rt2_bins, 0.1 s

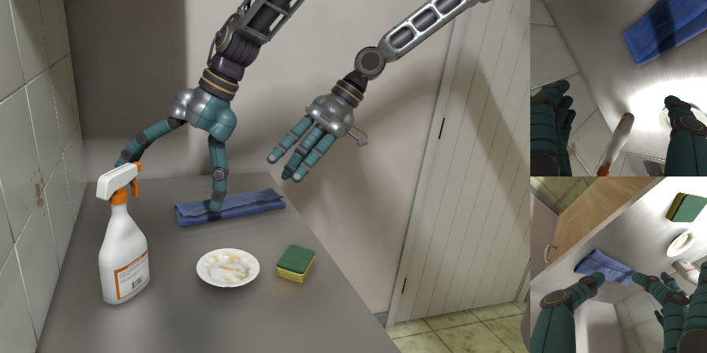R 698 380 144, 14 53 -84, -68 67 31, 59, tips 0 -45 232, 37 164 207, 0 42 235, -37 164 207. L 716 711 164, 17 38 -91, -57 -71 -41, 202, tips 0 118 232, 37 -116 234, 0 -116 235, -37 -116 235. Camera -133 973 553, 78 -48 -39, -50 -86 5

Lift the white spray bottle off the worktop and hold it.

0 128 128 128 128 128 128 180 128 128 128 128 128 128 128 128 128 128 128 128 127 129 128 130 132 128 23 128 126 128 128 132 127 128 131 128 128 131 128
